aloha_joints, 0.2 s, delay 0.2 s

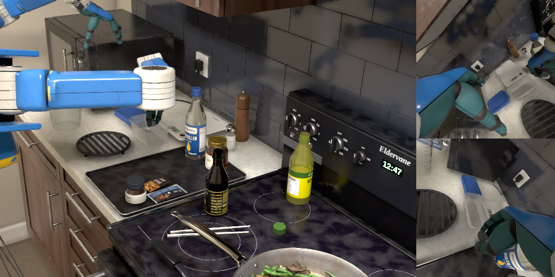R joints 79 49 -80 97 77 -53 33, 583 -29 121, -16 -3 -99, 78 61 -14, 23, tips 15 28 124, 22 67 125, 4 64 125. L joints 69 66 -37 122 69 -98 64, 529 167 333, 0 0 -100, -100 0 0, 96, tips 15 12 123, 21 -106 124, 4 -106 125. Torso joints 712. Camera -281 -1404 855, 56 70 -44, 79 -61 3
[1.213, 1.147, -0.650, 2.131, 1.204, -1.711, 1.112, 1.00, 0.015, 0.012, 0.123, 0.021, -0.106, 0.124, 0.004, -0.106, 0.125, 1.379, 0.847, -1.396, 1.698, 1.339, -0.919, 0.582, 0.24, 0.015, 0.028, 0.124, 0.022, 0.067, 0.125, 0.004, 0.064, 0.125, 0.712]

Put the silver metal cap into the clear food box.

[1.214, 1.146, -0.649, 2.132, 1.204, -1.712, 1.113, 1.00, 0.015, 0.012, 0.123, 0.021, -0.106, 0.124, 0.004, -0.106, 0.125, 1.378, 0.620, -1.338, 1.361, 1.595, -0.958, 0.029, 0.07, 0.017, 0.038, 0.121, 0.020, 0.060, 0.123, 0.004, 0.060, 0.123, 0.712]
